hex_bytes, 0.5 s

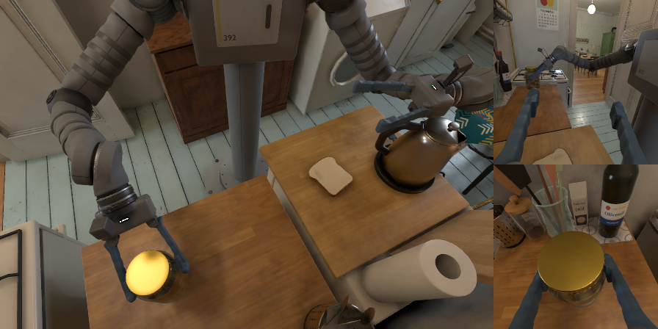R -175 542 63, 36 63 -69, -89 0 -46, 92. L 287 426 417, -99 7 -12, -12 10 99, 124. Camera 700, 0 86 51, 100 0 0

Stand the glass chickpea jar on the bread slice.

7AD3727999B08016996FD800800800800800800000
